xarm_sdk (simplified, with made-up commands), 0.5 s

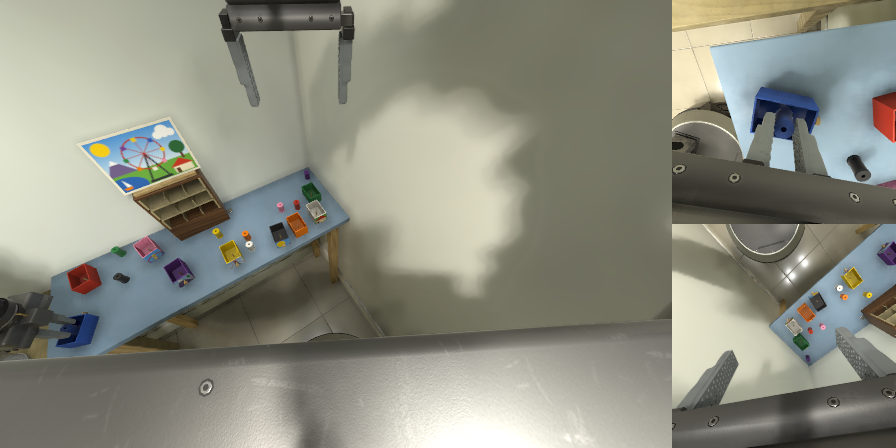R 439 30 514, 0 0 -100, 0 100 0, 110. L 249 671 57, 0 0 -100, 99 16 0, 21. Base. Camera 120 -3 670, 55 -3 -84, -6 -100 0
right.set_servo_cartesian([439.4, 30.1, 513.5, -180.0, 0.0, -180.0])
right.set_gripper_position(850)
left.set_servo_cartesian([248.6, 670.7, 57.5, -179.9, 0.0, 99.3])
left.set_gripper_position(163)
base.move(0.0, 0.0, 0.0)

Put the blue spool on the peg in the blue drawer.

right.set_servo_cartesian([439.7, 29.8, 513.5, -180.0, 0.0, -180.0])
left.set_servo_cartesian([248.0, 670.4, 37.8, -180.0, 0.0, 99.3])
left.set_gripper_position(149)
